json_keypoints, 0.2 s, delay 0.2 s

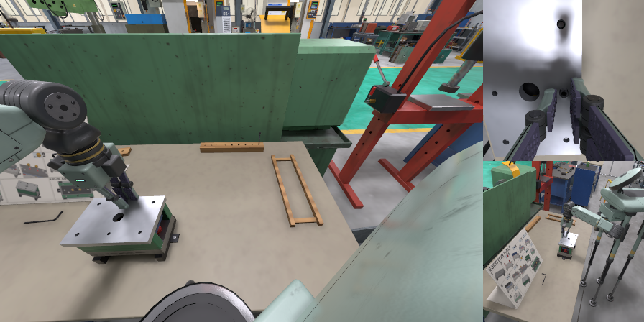R 590 61 156, 0 0 -100, 81 -58 0, 15. Base. Camera 224 -48 504, 61 -42 -67, -57 -82 0
{"arm": {"points": [590.3, 60.6, 275.7, 575.9, 71.2, 155.8, 604.3, 50.8, 155.7]}, "base": [0.0, 0.0, 0.000]}

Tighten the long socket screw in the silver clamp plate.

{"arm": {"points": [593.0, 59.3, 275.4, 575.4, 63.2, 155.5, 609.7, 55.9, 155.4]}, "base": [0.1, 0.0, 0.000]}
